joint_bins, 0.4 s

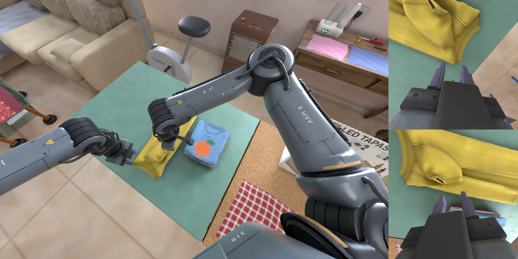R joints 98 16 -107 104 -70 -2 120, 447 -23 896, 10 6 -99, 84 -54 5, 38. L joints 109 29 -124 104 -61 12 31, 470 165 892, -3 -3 -100, -75 66 0, 38. Torso joints 377. Camera 214 -28 1489, 38 -20 -90, -46 -89 0

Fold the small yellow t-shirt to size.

125 105 132 130 123 125 184 102 131 128 122 124 132 134 82 104 129
